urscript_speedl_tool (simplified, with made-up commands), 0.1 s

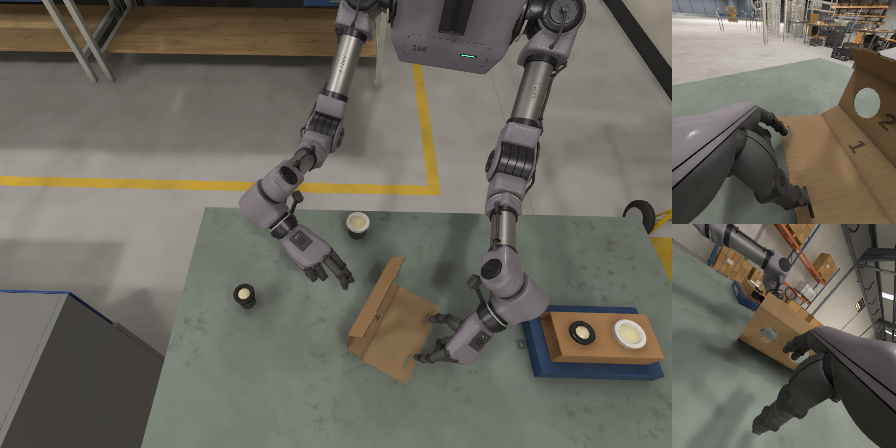R -20 804 401, 29 93 -24, 71 -38 -59, 96, tips 21 -6 125, 26 108 123, 5 107 125, -11 40 70, -27 37 65. L 201 852 261, -53 80 29, 39 -7 92, 54, tips 15 0 124, 25 -93 126, 5 -44 74, -11 -40 66, -27 -38 60. Base. Camera 1777, 0 83 55, 100 0 0

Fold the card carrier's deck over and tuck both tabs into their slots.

right: speedl(in_tool([0.000, 0.000, 0.000, 0.00, 0.00, 0.00]), a=5)
right: rq_move(0)
right: set_thumb([0.000, 0.000, 0.000])
right: set_index([0.000, 0.000, 0.000])
right: set_middle([0.000, 0.000, 0.000])
right: set_ring([-0.004, 0.002, -0.010])
right: set_little([-0.001, 0.005, -0.016])
left: speedl(in_tool([0.000, 0.000, 0.000, 0.00, 0.00, 0.00]), a=5)
left: rq_move(112)
left: set_thumb([0.000, 0.000, 0.000])
left: set_index([0.000, 0.000, 0.000])
left: set_middle([0.000, 0.000, 0.000])
left: set_ring([0.000, 0.000, 0.000])
left: set_little([0.000, 0.000, 0.000])
set_base([0.000, 0.000, 0.00])
